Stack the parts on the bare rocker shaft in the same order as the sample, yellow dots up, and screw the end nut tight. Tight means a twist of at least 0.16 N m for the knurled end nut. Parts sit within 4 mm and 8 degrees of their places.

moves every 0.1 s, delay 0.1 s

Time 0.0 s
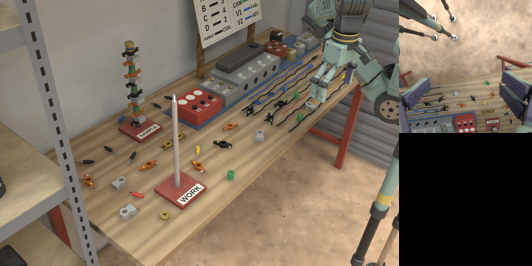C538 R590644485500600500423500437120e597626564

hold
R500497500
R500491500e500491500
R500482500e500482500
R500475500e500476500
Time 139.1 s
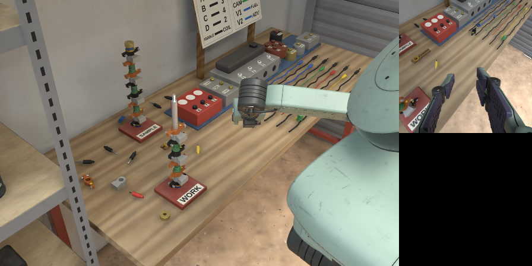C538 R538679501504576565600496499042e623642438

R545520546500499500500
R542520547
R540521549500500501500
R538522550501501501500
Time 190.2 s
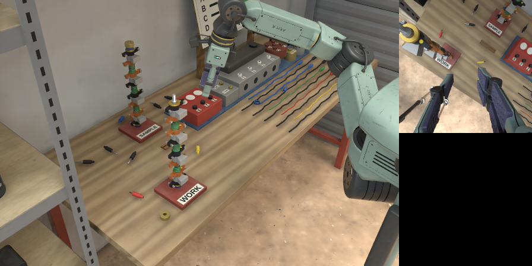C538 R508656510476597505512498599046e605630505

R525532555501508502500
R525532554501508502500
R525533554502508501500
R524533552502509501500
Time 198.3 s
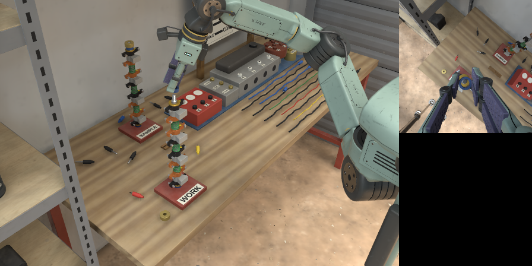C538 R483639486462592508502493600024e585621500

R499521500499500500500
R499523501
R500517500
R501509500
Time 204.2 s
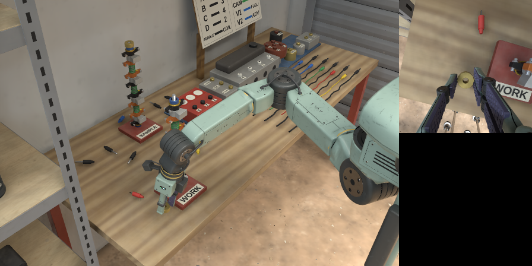C538 R476721457481598511543498590031e561650501

R509431505502504503500
R510432504502502503500e515470498
R511432503502500502500
R513434504501497502500
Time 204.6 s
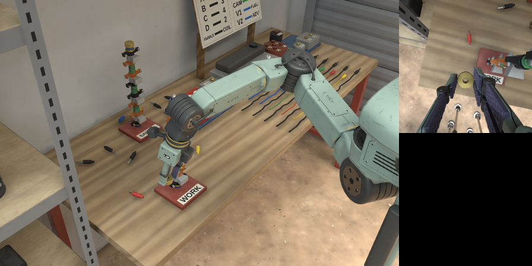C538 R479694458477596514548499588031e568637501

R513434505501495502500
R514432509500492501500
R513434513500489500500
R512437520500486499500e514489499
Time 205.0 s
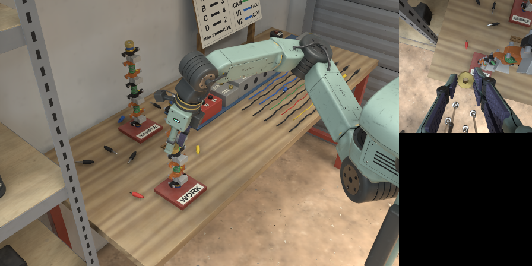C538 R485666460473595514541499591031e576626500

R511441529500483497500
R507451540499481495500
R503465548499481494500
R499484545500484495500
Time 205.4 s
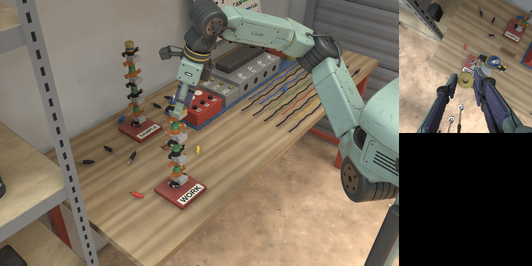C538 R489642471474596507519498598031e580622499

R497498535500489497500
R497503520501494498500
hold
R499500501
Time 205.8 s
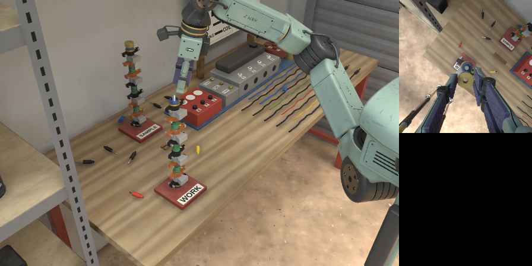C538 R489639486479598501502499600031e579624499

hold
hold
R498500500
R496501500
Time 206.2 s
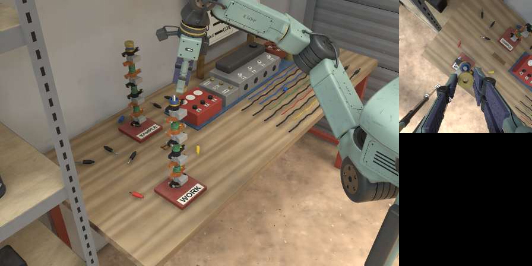C538 R489639486479598502502498600031e579623499

R494501500
R494501500
R494501500
R494501500
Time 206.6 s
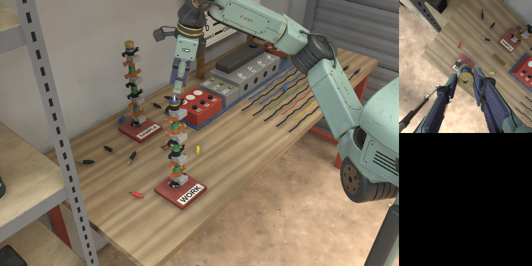C538 R486639486479598502502498600031e577623499

R494501500
R495501500
R497503500
R499504500
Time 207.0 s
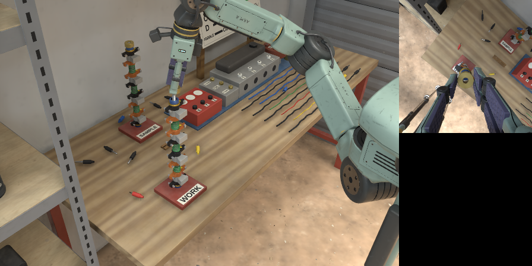C538 R484640486479598502502498600031e575623498

R500505500
R500505500
R500505500
R500505500
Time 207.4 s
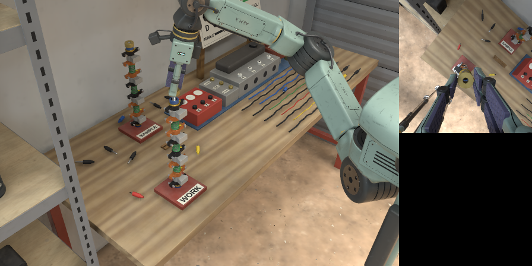C538 R484642486479598502502498600031e575624499

R500505500
R500505500
R500505500
R500505500
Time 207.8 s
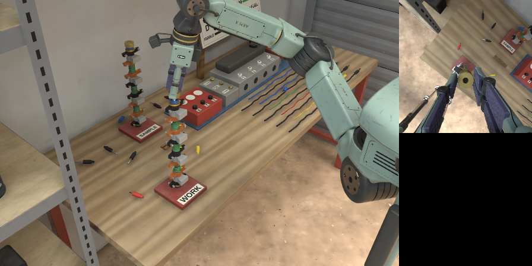C538 R484644486479598502502498600031e576626499

R500500500
hold
hold
hold
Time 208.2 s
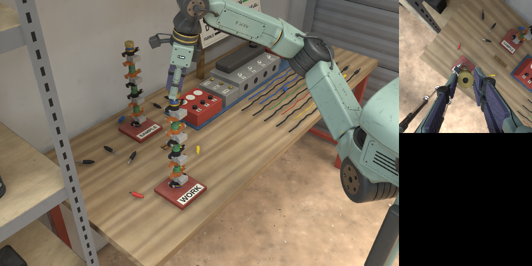C538 R484644486479598502502498600031e576625499

hold
hold
R500500500500500500510
R500500500500500500508
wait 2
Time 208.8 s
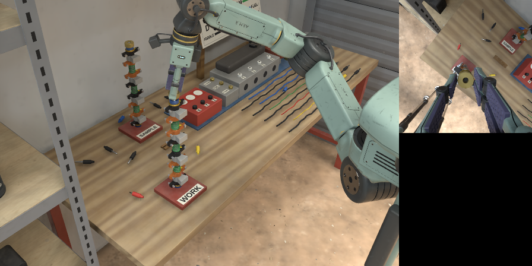C538 R484644486479598502502498600035e576625499

R500501500499500496500
R499503501498500485500
R499503501498500479500
R499501499499500486500
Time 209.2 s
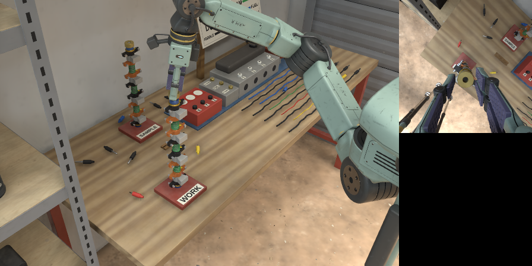C538 R484644487488599501502500600039e571624497

hold
R501500501
hold
hold
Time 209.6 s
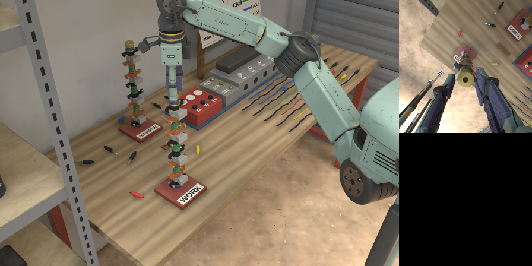C538 R484645486500600500502500600039e565622494

R500500500500486500500
R500500500500471500500
R500500500500457500500
R500500500500450500500e498502500
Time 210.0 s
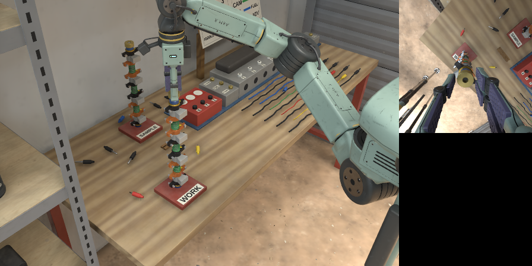C538 R484645486500600500483500598039e564623494

R500500500500445500500
R500500500500444500500e500498499
R500500500500443500500
R500499500501443500500e501497499
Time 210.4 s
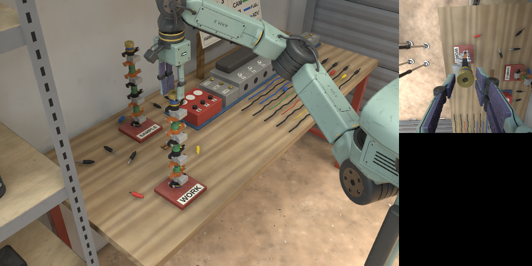C538 R484645486500600499421500561039e564624494

R500500499500442500500
R500500500500443500500e500498500
R500500500500444500500
R500500500500443500500e501497499
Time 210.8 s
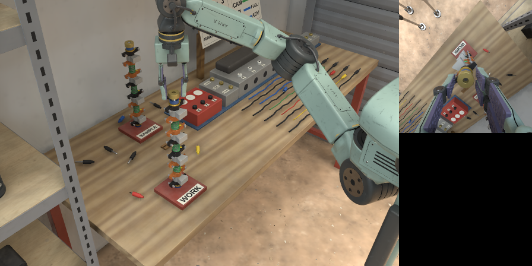C538 R484645486500600500401500484039e564624494

R500500500500444500500
R500500501500445500500e501499500
R500500500500452500500
R500500500500462500500e501499500
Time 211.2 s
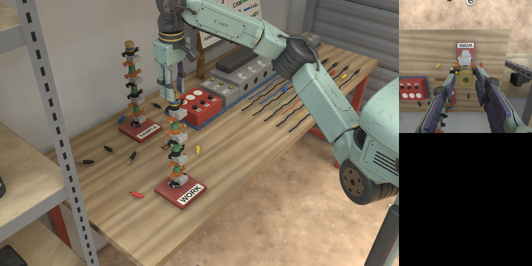C538 R484645486500600500442500419039e564624494

R500500500500478500500
R500500500
R500500500500499500500
hold
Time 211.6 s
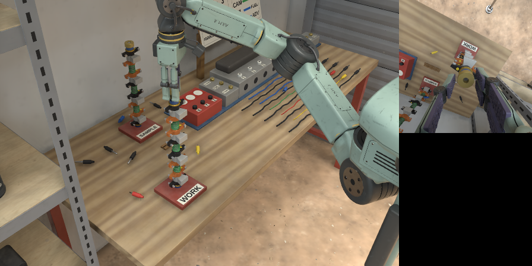C538 R484645486500600500474500403039e564624494

hold
R500500500500513500488
R500500500500528500500
R500500500500542500500
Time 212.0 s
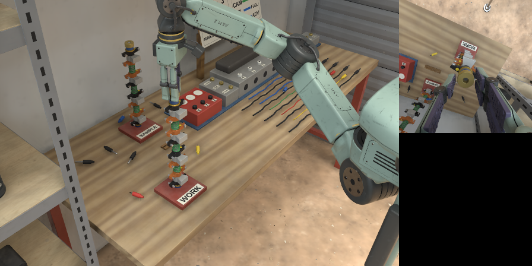C538 R484645486500600500463500407035e564624494

R500500500500549500500
R500500500500553500500
R500500500500554500494
R500500500500555500500
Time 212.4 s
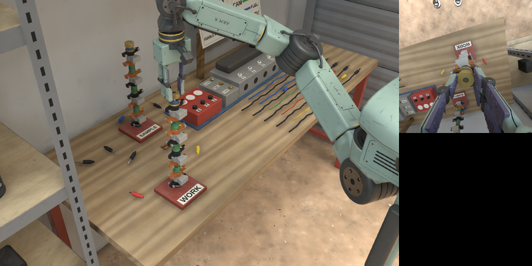C538 R484645486500600500412500453030e566621493

R500500500500555500500
R500500500500556500500
R499500500500555500500
R499500500500555500500
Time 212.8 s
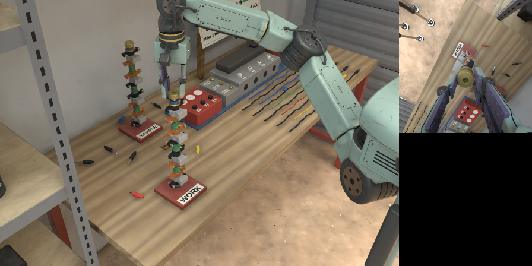C538 R484645486500600500404500529030e567617492

R499500500500554500500e502495497
R500500500500554500500
R500500500500555500500e500500500
R499500500500555500500e499502501
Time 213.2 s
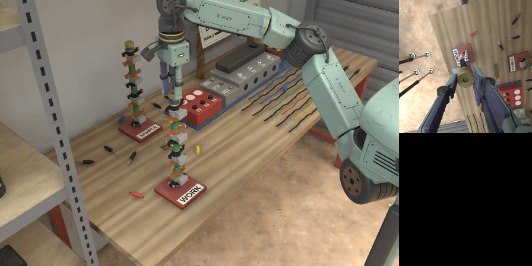C538 R484645486500600500452500588030e569614490

R499500500500555500500
R499500500500555500500e499501500
R500500501500555500500
R500500501500555500500e498504502
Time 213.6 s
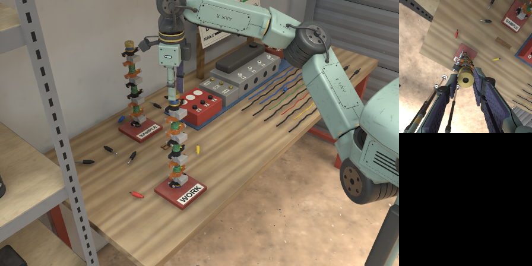C538 R484645486500600500527500596030e569614490

R500500501500556500500
R500500501500556500500e499502501
R500500501500555500500e500501501
R500500501500555500500e500500500
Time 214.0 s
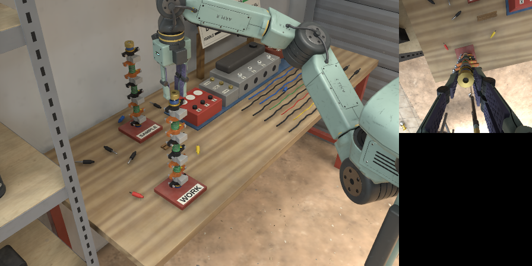C538 R483645486500600500587500549030e569614490

R500500500500555500500e500501501
R500500500500556500500
R500500500500555500500e500502501
R500500500500555500500
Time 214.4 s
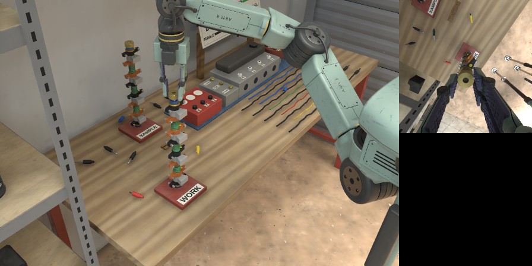C538 R483645486500600500597500474030e569614490

R500500500500554500500e502496498
R501500500500545500500
R500500500500537500500
R500500500500521500500
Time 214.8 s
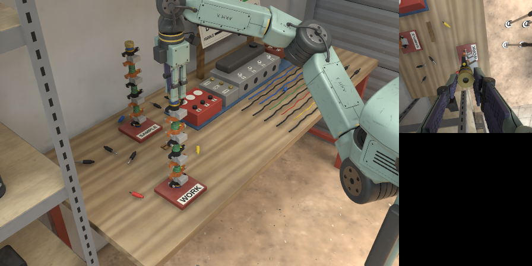C538 R483645486500600500557500418030e569613490

hold
R500500500500501500500
hold
R500500500500498500510
R500500500500486500509
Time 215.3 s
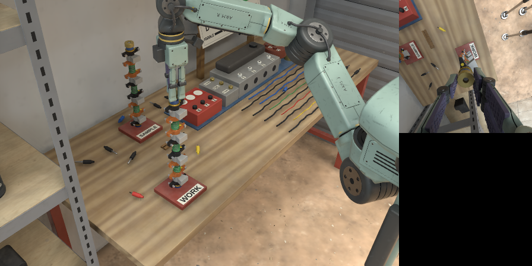C538 R483645486500600500546500411030e570611489

R500500500500472500500
R500500500500457500500
R500500500500447500500
R500500500500443500500
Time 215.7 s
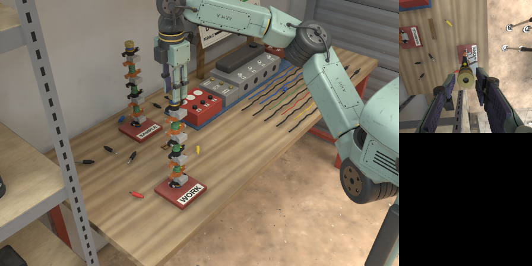C538 R483645486500600500574500433039e569613490

R500500500500442500500
R500500500500442500500
R500500500500441500500
R500500500500442500500e494513504
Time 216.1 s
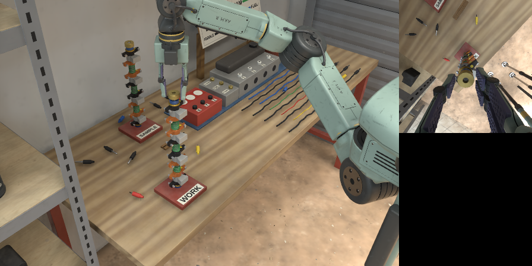C538 R484645486500600500600500509039e567618492

R500500500500442500500
R500501500500441500500
R500500500500442500500
R500500500500443500500
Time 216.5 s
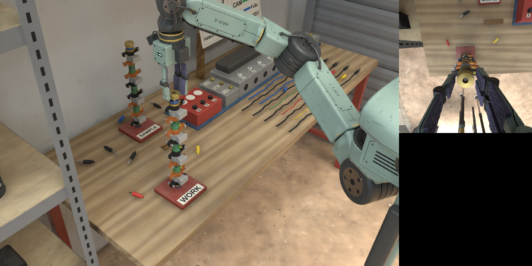C538 R484645486500600499561500580039e565623494

R500500500500443500500e499501500
R500500500500440500500
R500500500500441500500e501500500
R500500499500442500500e501499500
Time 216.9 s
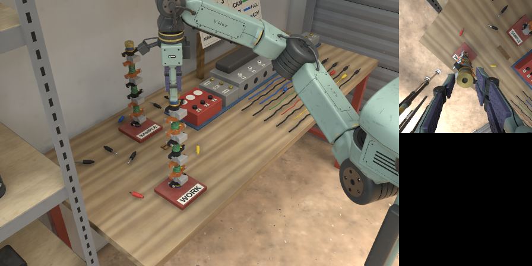C538 R484645487500600500483501599039e564624494

R500500500500443500500e502497499
R500500500500442500500
R500500500500443500500e501500500
R500500500500441500500
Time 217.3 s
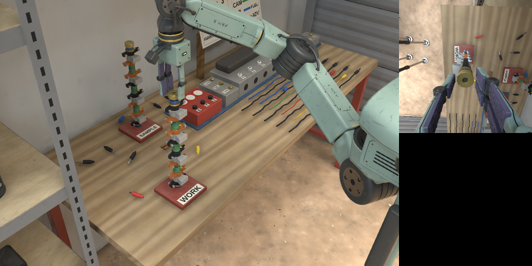C538 R484645486501600500416501555039e564624494

R500500500500442500500e501499500
R500500500500441500500e501499500
R500500500500441500500e502499500
R500500500500442500500e501500500
